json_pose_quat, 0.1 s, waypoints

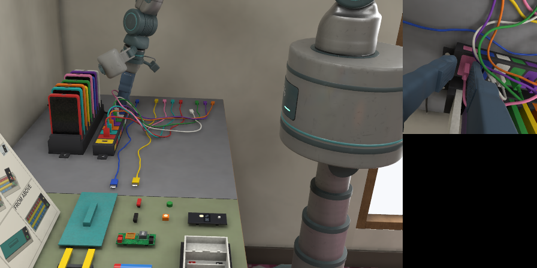R 637 -162 55, 24 5 -97, 4 100 6, 22. Base. Camera 444 1160 539, -4 -91 -40, -100 2 4
{"arm": {"position": [0.637, -0.162, 0.055], "rotation": [0.118, 0.021, 0.992, 0.026], "gripper": 0.022}, "base": [0.000, 0.000, 0.000]}

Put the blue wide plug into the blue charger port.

{"arm": {"position": [0.602, -0.158, 0.111], "rotation": [0.118, 0.018, 0.993, 0.022]}, "base": [0.000, 0.001, -0.001]}
